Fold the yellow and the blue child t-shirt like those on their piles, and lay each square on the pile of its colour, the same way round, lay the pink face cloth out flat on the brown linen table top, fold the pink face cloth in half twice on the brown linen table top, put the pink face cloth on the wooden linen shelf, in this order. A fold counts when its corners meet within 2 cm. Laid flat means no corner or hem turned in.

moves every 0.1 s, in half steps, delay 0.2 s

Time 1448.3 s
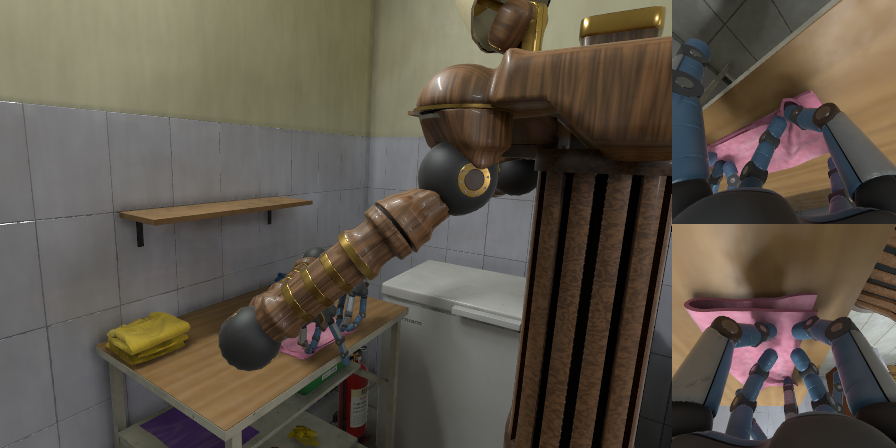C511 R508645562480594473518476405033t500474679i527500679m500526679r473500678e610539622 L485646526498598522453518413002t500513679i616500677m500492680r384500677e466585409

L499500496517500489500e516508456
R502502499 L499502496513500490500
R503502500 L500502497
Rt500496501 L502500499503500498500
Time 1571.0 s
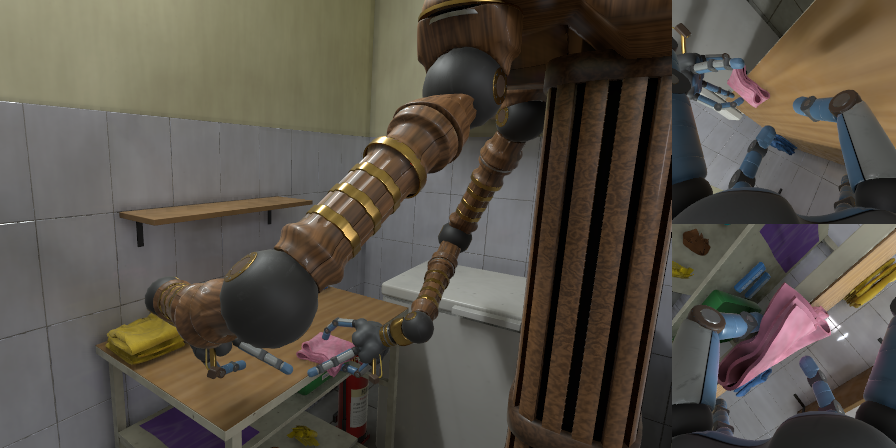C511 R503647522424548543458412524064t500459679i646500657m500542679r354500657e603570574 L449625475541571558459571443040t500529679i645500659m500470679r354500658e483544357

R508490497t500502500i501500500m500497500r500499500
R507492499t500502499m500497499
R507494499t500503499i498500502m500495498r502500502
R506494498t500501500i499500500m500498500r499500499
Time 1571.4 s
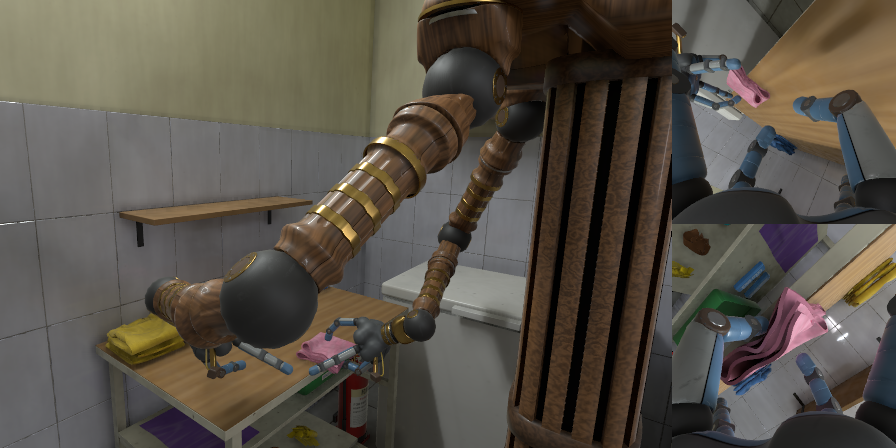C511 R504646521424548543458413524056t500462678i646500657m500537679r355500658e603570575 L449625475541571558459571443040t500529679i645500659m500470679r354500658e483544357

R506494498t500500501i499500500m500499500
R506494498t500502499i498500502m500496499r501500501
R506494498t500507497i495500504m500490496r505500504
Rt500499500i501500499m500502501r497500498
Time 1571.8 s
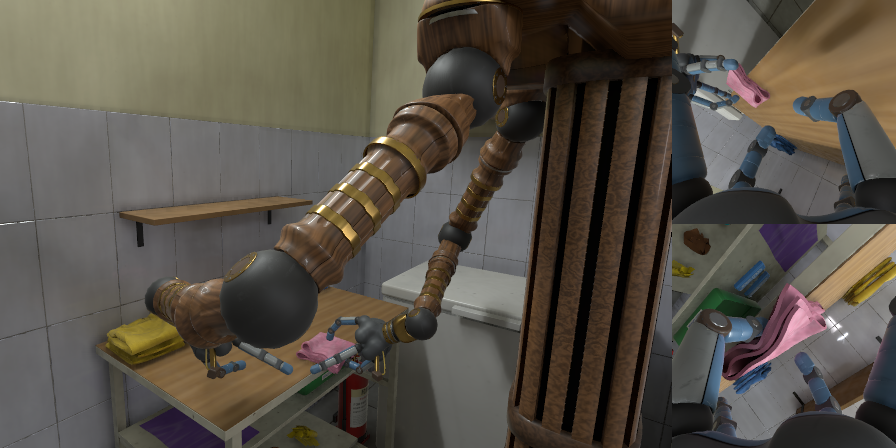C511 R505645521424548543458413524052t500463678i645500658m500535678r357500660e603569575 L449625475541571558459571443040t500529679i645500659m500470679r354500658e483544357

R503494500t500501500i501500499m500500501r498500498
R503490500t500497502i505500496m500505503r495500496
R502490499i502500499m500500501r498500498
R500492500t500503499i497500503m500495498r503500503
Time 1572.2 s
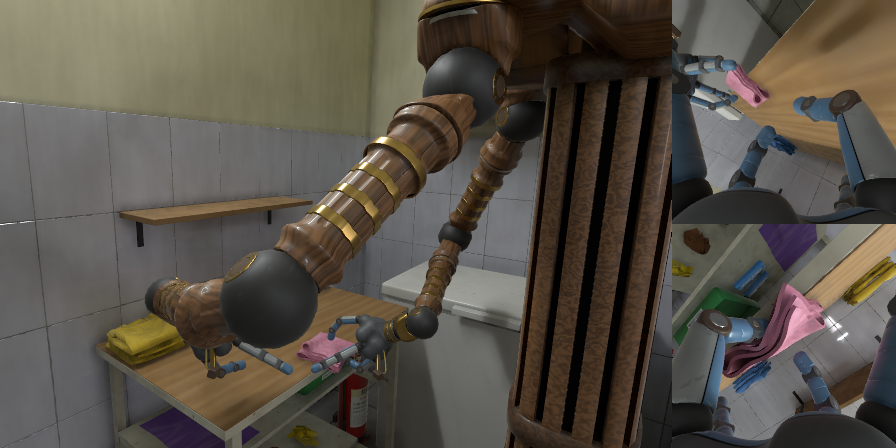C511 R505643521424548543458412524048t500465678i645500658m500533678r355500659e603569575 L449625475541571558459571443040t500529679i645500659m500470679r354500658e483544357

R501494502t500499500i499500500m501500500r500500499
Rt500501501i500500499m500502501
hold
Rr495500496
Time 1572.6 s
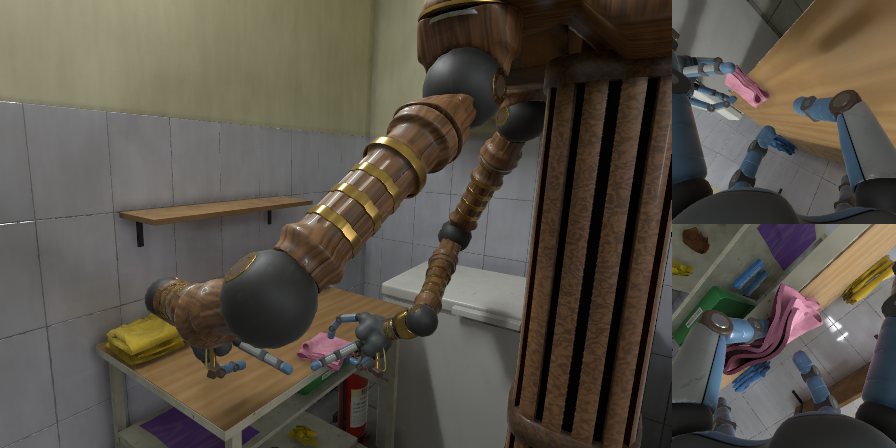C511 R505642521424548543458413524048t500465678i644500659m500532678r357500661e603569576 L449625475541571558459571443040t500529679i645500659m500470679r354500658e483544357

Ri501500500m500501500r495500496
Rt500503500i501500500m500498500
R504502499t500506500m500495500
R506506498
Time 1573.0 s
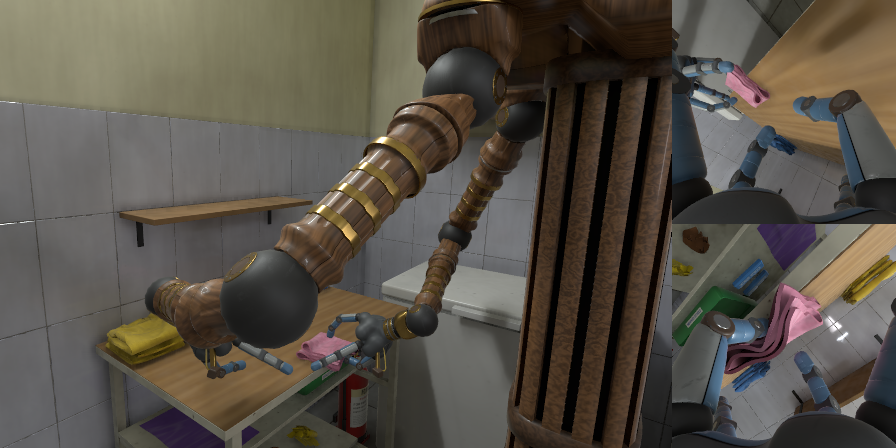C511 R505642521424548543458412524049t500466679i647500657m500534679r355500659e603569576 L449625475541571558459571443040t500529679i645500659m500470679r354500658e483544357

R506506498t500506500m500495500
R506504498t500506500m500495500
Rt500506500m500495500
R504500499t500506500m500495500
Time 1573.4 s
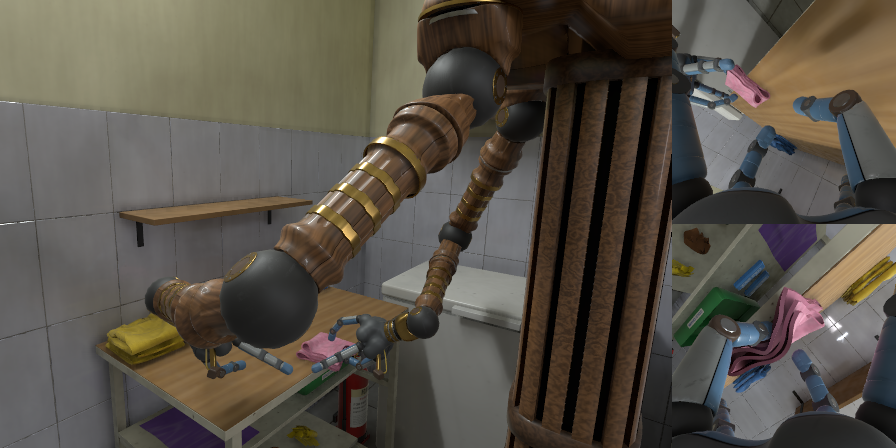C511 R506644520424548543458412524036t500473679i646500657m500528679r354500658e604570575 L449625475541571558459571443040t500529679i645500659m500470679r354500658e483544357

R504502499t500506500m500494500
R504502499t500506500m500494500
R504502499t500506499m500494499
Rt500507499m500494499
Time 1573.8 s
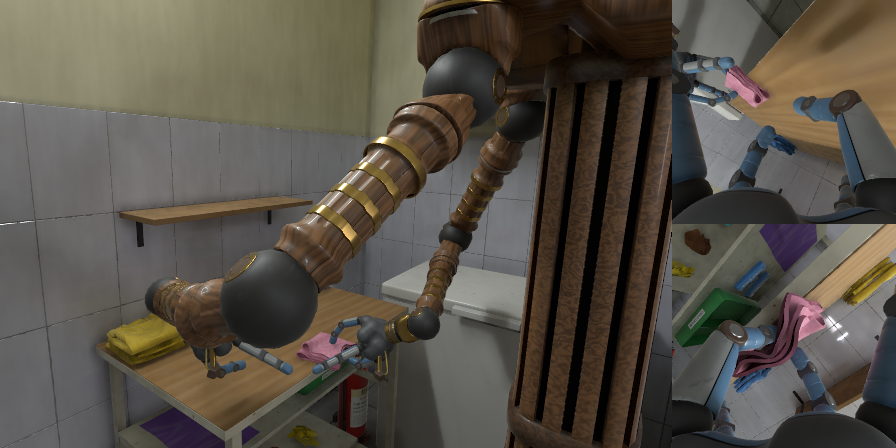C511 R506644520424548543458412524022t500481680i646500657m500522679r354500658e604570575 L449625475541571558459571443040t500529679i645500659m500470679r354500658e483544357

R504502499t500506500m500494500
R504502499t500505500
R504502499t500506500m500494500
R506502501t500507499m500492499
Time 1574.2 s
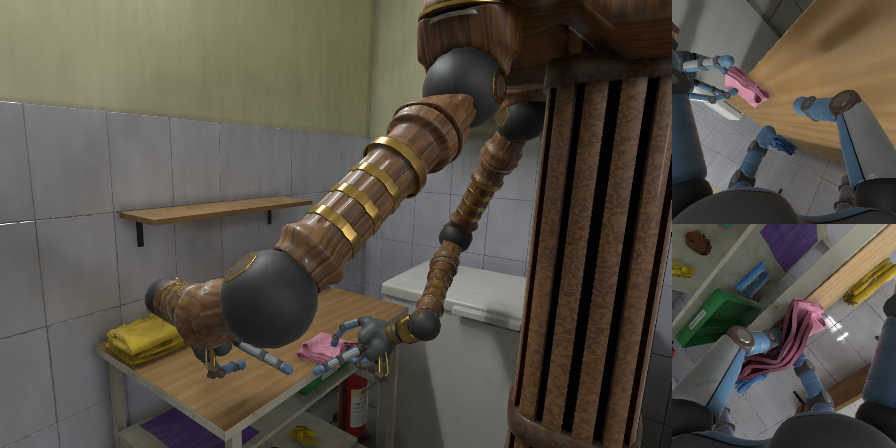C511 R506645519424548543458412524012t500487680i646500657m500518680r354500658e604570574 L449625475541571558459571443040t500529679i645500659m500470679r354500658e483544357

Rt500508499m500491498
R503500500t500505497m500493496
Rt500510495i498500502m500487493r502500501
Rt500513493i494500506m500481490r506500505
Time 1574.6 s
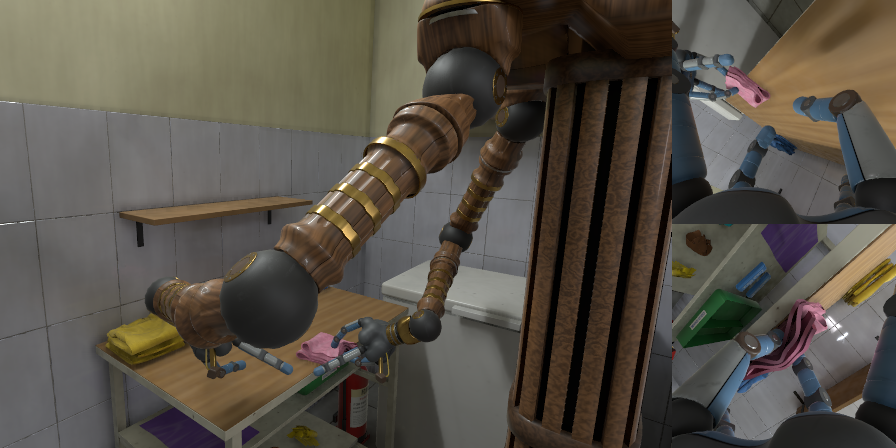C511 R507645519424548543458412524009t500489682i646500657m500517682r354500658e604570574 L449625475541571558459571443040t500529679i645500659m500470679r354500658e483544357

Rt500514493i493500506m500480490r508500506
Ri492500507r508500506
Ri492500506r508500506
Ri492500506r508500506
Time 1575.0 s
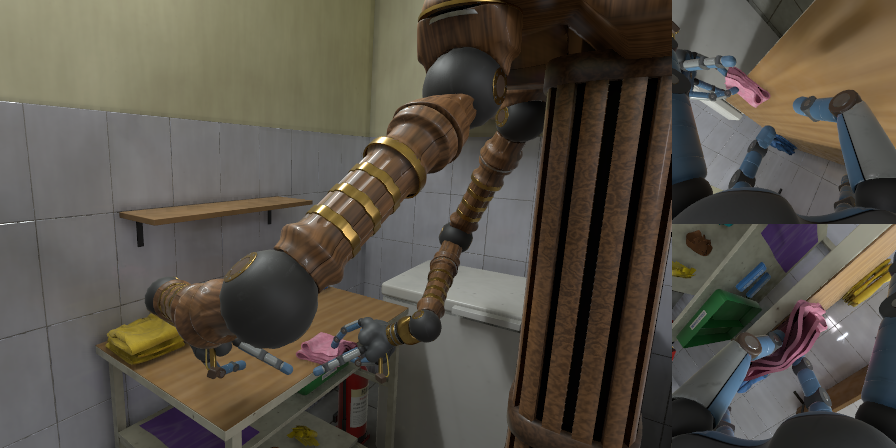C511 R507645519424548543458412524006t500490681i640500663m500516681r362500664e604570574 L449625475541571558459571443040t500529679i645500659m500470679r354500658e483544357

Ri492500506r508500505
Ri492500505r508500505
Rr508500505
Ri497500502r508500505
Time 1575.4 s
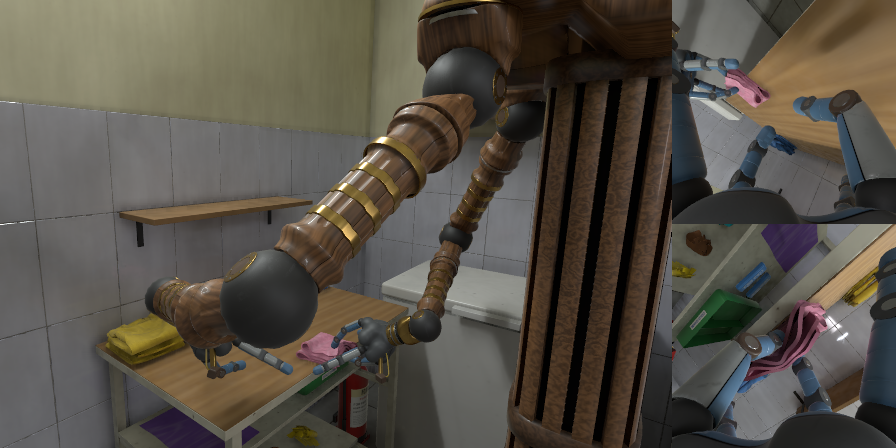C511 R507645519424548543458412524006t500490681i630500670m500516682r371500670e604570574 L449625475541571558459571443040t500529679i645500659m500470679r354500658e483544357

R503498500i496500502r509500505
R503492500499500498500i495500503
R503486500498500497500i497500501r505500502
R501482502496500495500i497500501r504500501
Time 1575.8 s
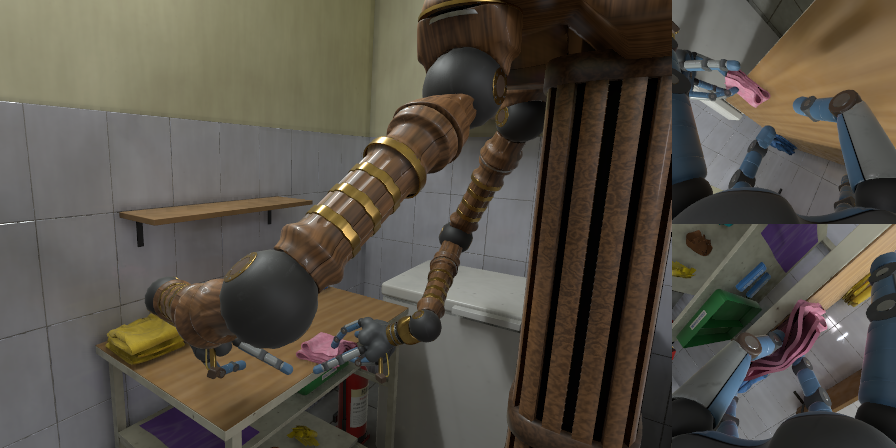C511 R507645519424549543457413524006t500490681i624500674m500516681r381500676e604570575 L449625475541571558459571443040t500529679i645500659m500470679r354500658e483544357

R500480503497500492500r503500501
R498478501497500492500i495500502
R497476502495502494500i495500502
R497474505494502492500i495500502
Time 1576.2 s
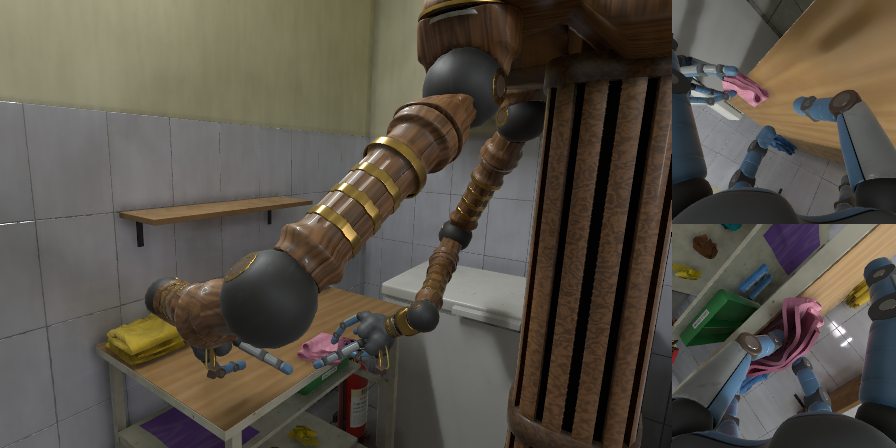C511 R506641520427554541453416526006t500490681i621500675m500516681r385500677e604568577 L449625475541571558459571443040t500529679i645500659m500470679r354500658e483544357

R497474505495500491500
R495474504495500491500
R494472505495500491500
R492472506495500491500
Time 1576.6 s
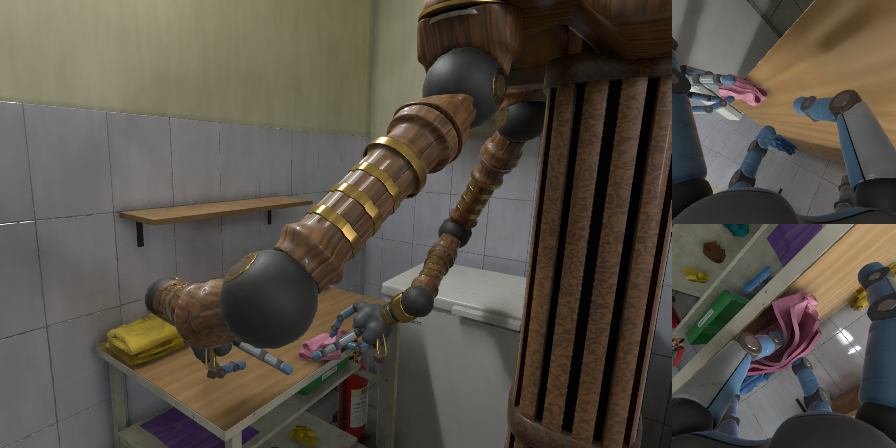C511 R505636520431560540448420530006t500490681i616500677m499516681r385500677e604566579 L449625475541571558459571443040t500529679i645500659m500470679r354500658e483544357

R488472507493500491500
R486474508493500491500
R486474511495500491500
R486472511495500491500
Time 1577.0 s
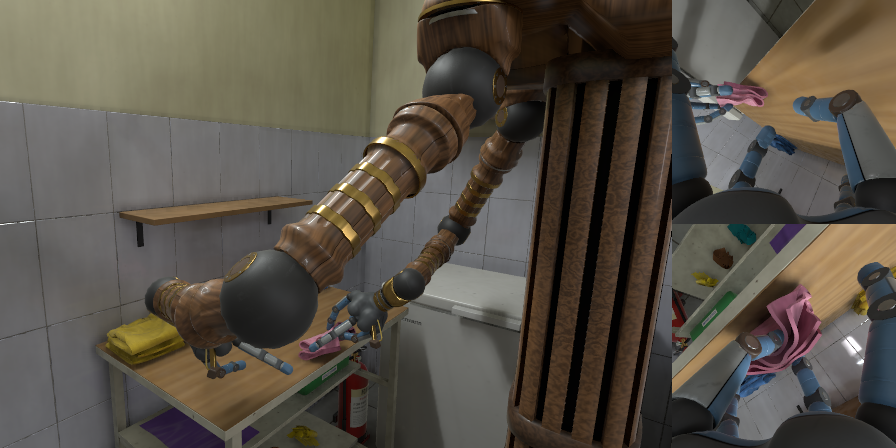C511 R502630522435567537442426533006t500490681i616500677m499516681r385500677e604565582 L449625475541571558459571443040t500529679i645500659m500470679r354500658e483544357

R486472511495500491500
R485474510495500494500
R485476510496500495500e486490508
R486476511496500495500
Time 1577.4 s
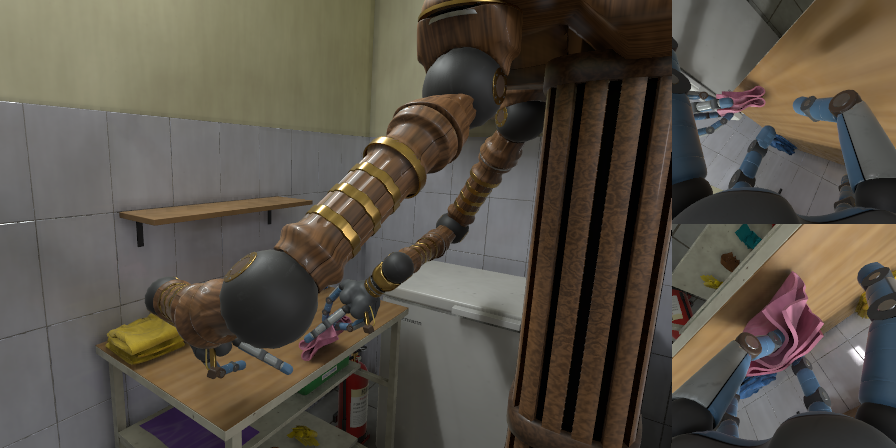C511 R499625524440572534437431536006t500490681i616500677m499515681r385500677e603563583 L449625475541571558459571443040t500529679i645500659m500470679r354500658e483544357

R486476511496500495500
R486476511498500494500
R489476509499500496500
R491476507499502498500
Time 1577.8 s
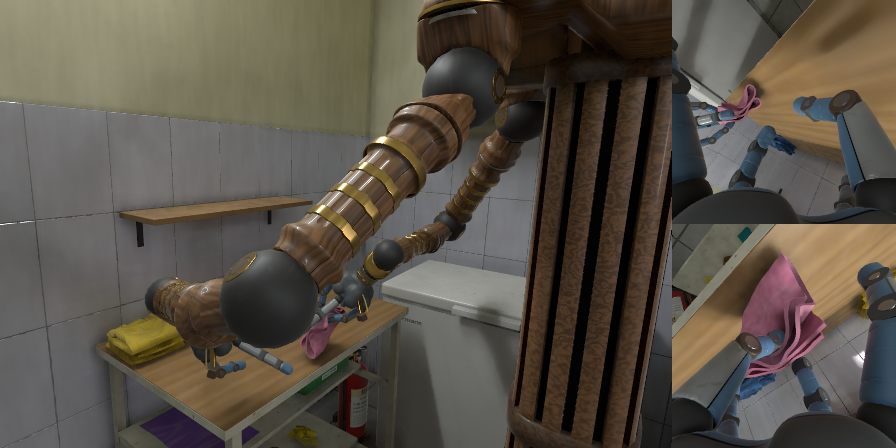C511 R495620526443576532434435537006t500490681i616500677m499515681r385500677e600562585 L449625475541571558459571443040t500529679i645500659m500470679r354500658e483544357

R492476509
R493478508
R495478507
R495480504
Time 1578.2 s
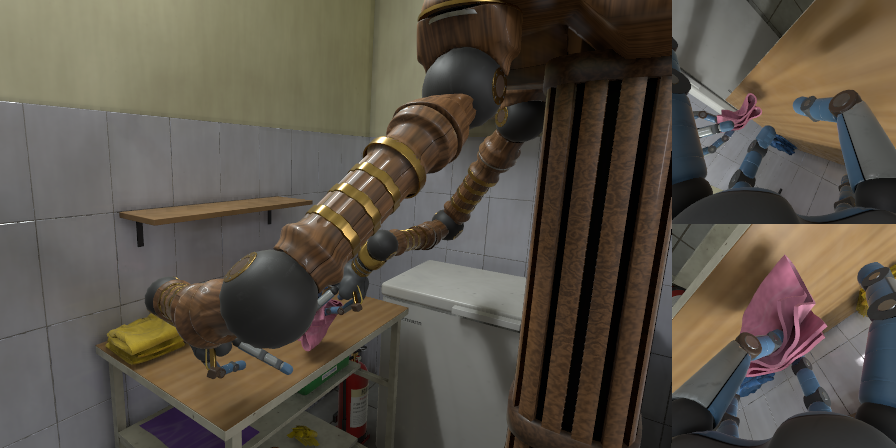C511 R493615528444576532434435538006t500489681i616500677m499515681r385500677e599561585 L449625475541571558459571443040t500529679i645500659m500470679r354500658e483544357

R495480504500502500500
R497482502
R498484501
R501490502
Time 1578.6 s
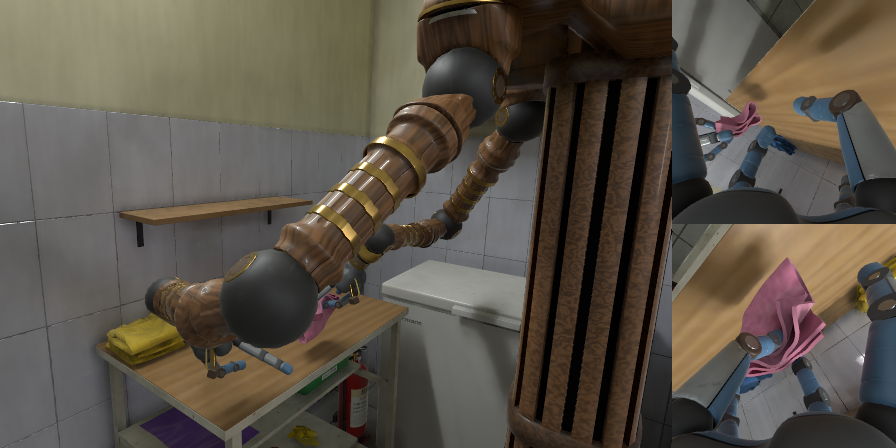C511 R491611529445577533434436539006t500489681i616500677m499515681r385500677e598561585 L449625475541571558459571443040t500529679i645500659m500470679r354500658e483544357

hold
hold
hold
R503498500
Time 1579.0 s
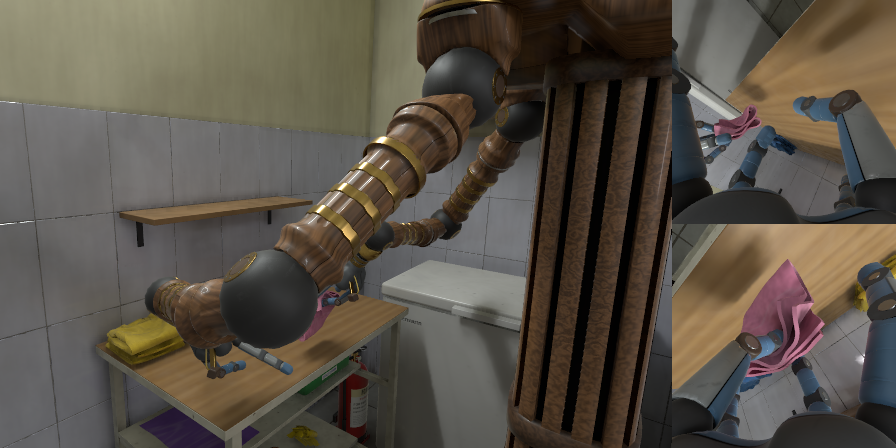C511 R491610529445576533434436539006t500489681i616500677m499515681r385500677e598561585 L449625475541571558459571443040t500529679i645500659m500470679r354500658e483544357

hold
hold
hold
hold
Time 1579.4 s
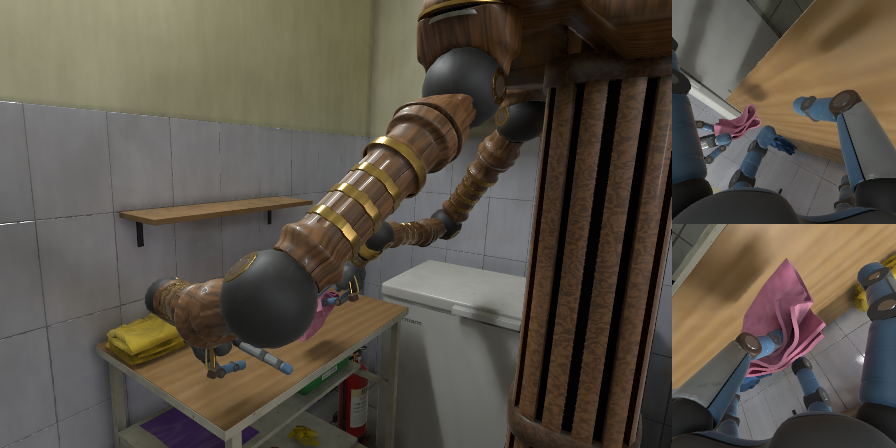C511 R491610529445576533434436539006t500489681i616500677m499515681r385500677e598561585 L449625475541571558459571443040t500529679i645500659m500470679r354500658e483544357

hold
hold
hold
hold
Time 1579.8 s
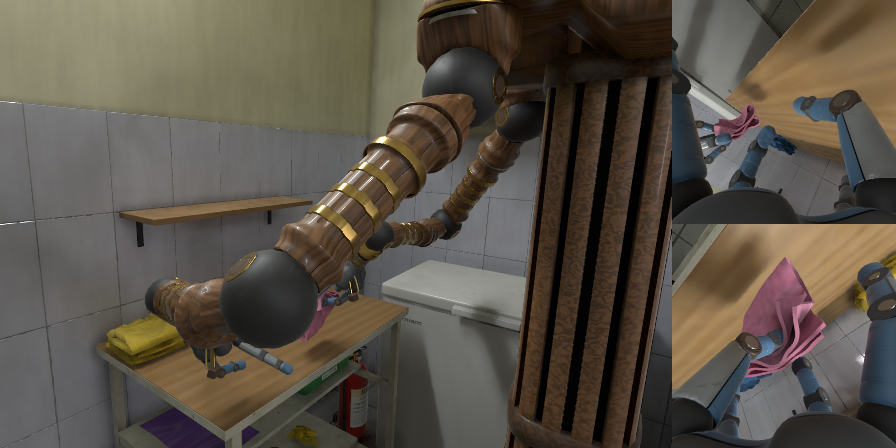C511 R491610529445576533434436539006t500489681i616500677m499515681r385500677e598561585 L449625475541571558459571443040t500529679i645500659m500470679r354500658e483544357

R501486504
R498474507e491492507
R496470508500502500500e488490507
R496468508
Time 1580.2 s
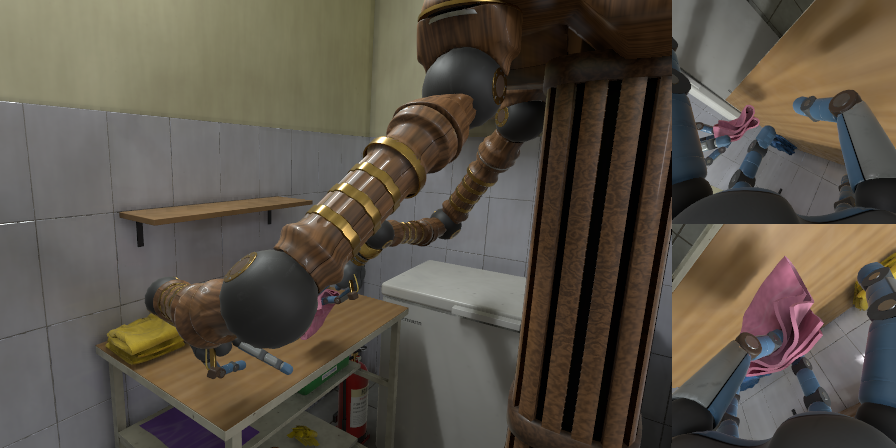C511 R491607529445576533434436539006t500489681i616500677m499515681r385500677e597560586 L449625475541571558459571443040t500529679i645500659m500470679r354500658e483544357

R496466508501502502500
R496464508
R495462509
R493460511
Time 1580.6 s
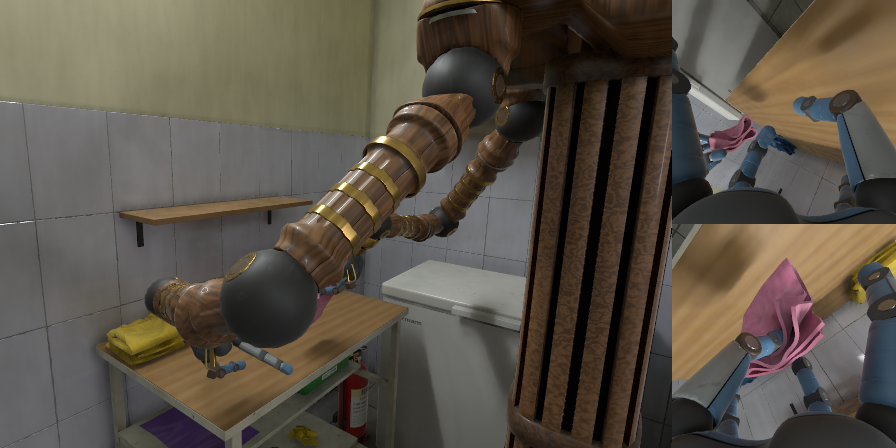C511 R489600531445576534435435539006t500489681i616500677m499515681r385500677e595558586 L449625475541571558459571443040t500529679i645500659m500470679r354500658e483544357

R493460513501502502500e485488507
R493458513e483488508
R493456513500502503500e485490507
R491456515e484490505
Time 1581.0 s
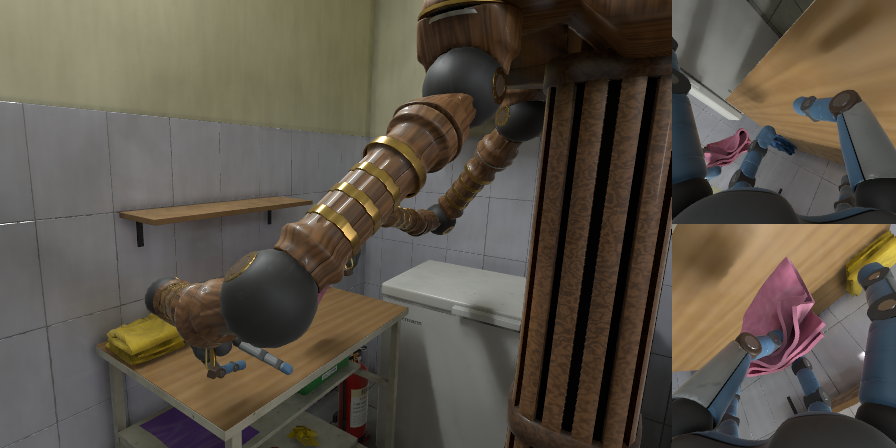C511 R487591534444575535436434540006t500490681i616500677m499515681r385500677e592556588 L449625475541571558459571443040t500529679i645500659m500470679r354500658e483544357

R490454516501502502500e481488505
R491452515e480486503
R490452516501502502500e479484506
R488452517e478482507
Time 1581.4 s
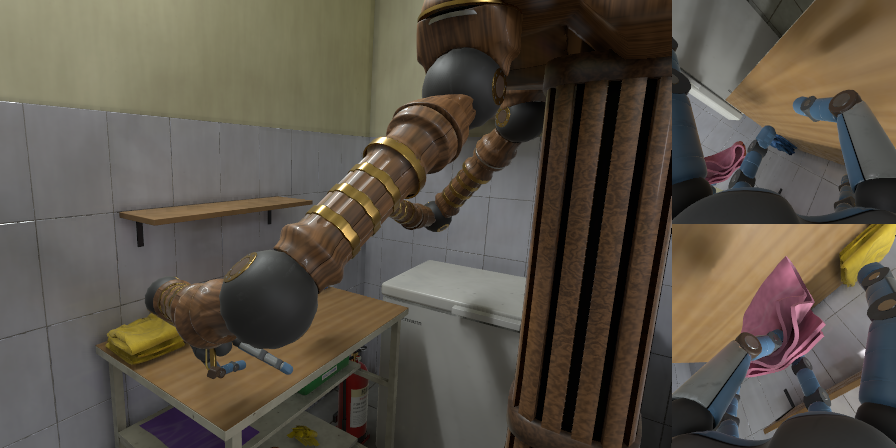C511 R484581537444575535437434540006t500490681i616500677m500515681r385500677e589554589 L449625475541571558459571443040t500529679i645500659m500470679r354500658e483544357

R486450518501502502500e478482507
R488450520e479482506
R488448520501504502500e476480509
R486448521e476478509
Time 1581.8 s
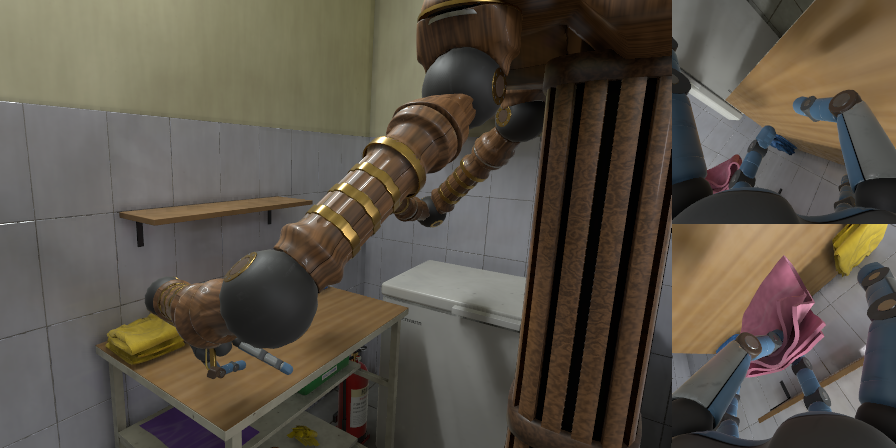C511 R481571541444574536438433541006t500490681i616500677m500515681r385500677e585550591 L449625475541571558459571443040t500529679i645500659m500470679r354500658e483544357

R485446522501502502500e476476509
R485444522501502502500e475474510
R485444522501504502500e473472511
R484444525502504503500e476472511
